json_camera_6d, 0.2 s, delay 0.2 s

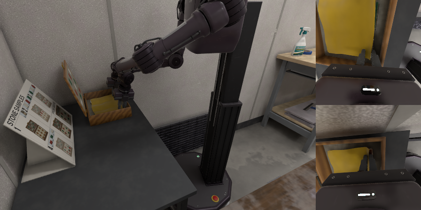R -298 -74 1217, -24 80 55, 89 -5 46, 5. L -216 16 1062, -23 80 56, 89 -5 45, 18. Base. Camera 1393, -1 -86 -50
{"right": {"position": [-0.298, -0.074, 1.217], "rotation": [-0.395, -0.599, 0.697, 0.888, -0.054, 0.456], "gripper": 0.005}, "left": {"position": [-0.216, 0.016, 1.062], "rotation": [-0.391, -0.602, 0.697, 0.890, -0.055, 0.452], "gripper": 0.018}, "base": [0.000, 0.000, 0.000]}

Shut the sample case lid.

{"right": {"position": [-0.298, -0.075, 1.216], "rotation": [-0.395, -0.599, 0.696, 0.888, -0.055, 0.456], "gripper": 0.022}, "left": {"position": [-0.216, 0.015, 1.061], "rotation": [-0.391, -0.602, 0.696, 0.890, -0.056, 0.452], "gripper": 0.022}, "base": [0.000, 0.000, 0.000]}
